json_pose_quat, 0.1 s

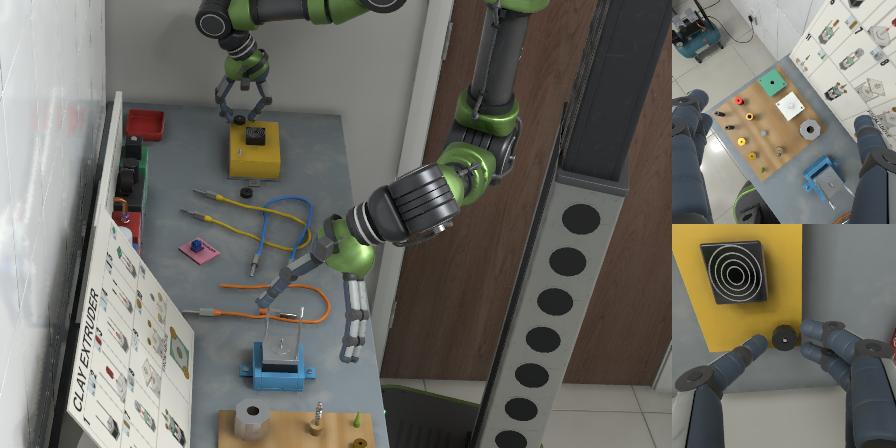R 567 -224 72, 4 2 -100, 94 33 4, 29, tips 0 -24 145, 12 23 146, -12 22 146. L 249 584 284, 23 51 -83, 91 -42 0, 126, tips 0 75 145, 12 -74 147, -12 -74 147. Base. Camera 91 1661 1281, 10 -79 -60, -97 -21 12
{"right": {"position": [0.567, -0.224, 0.072], "rotation": [0.011, 0.581, 0.814, 0.019], "gripper": 0.029, "thumb": [0.000, -0.024, 0.145], "index": [0.012, 0.023, 0.146], "middle": [-0.012, 0.022, 0.146]}, "left": {"position": [0.249, 0.584, 0.284], "rotation": [0.157, -0.806, -0.515, -0.246], "gripper": 0.126, "thumb": [0.000, 0.075, 0.145], "index": [0.012, -0.074, 0.147], "middle": [-0.012, -0.074, 0.147]}, "base": [0.000, 0.000, 0.000]}

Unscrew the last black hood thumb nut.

{"right": {"position": [0.566, -0.223, 0.073], "rotation": [0.011, 0.822, 0.570, 0.010], "index": [0.012, 0.022, 0.146], "middle": [-0.012, 0.023, 0.146]}}
